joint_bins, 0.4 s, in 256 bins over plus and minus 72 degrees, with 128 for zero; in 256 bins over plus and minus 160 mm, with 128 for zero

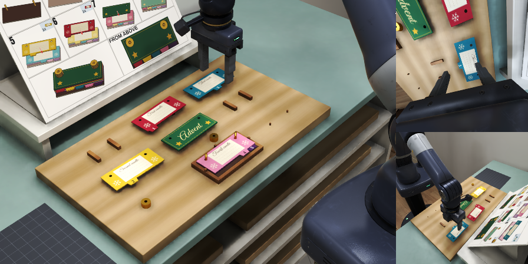R joints -4 49 73 0 58 82, 586 40 80, 0 0 -100, 98 20 0, 64. Torso joints 539. Camera -330 701 843, 64 -43 -64, -57 -82 -2

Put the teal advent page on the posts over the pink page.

131 134 118 128 132 125 148 128
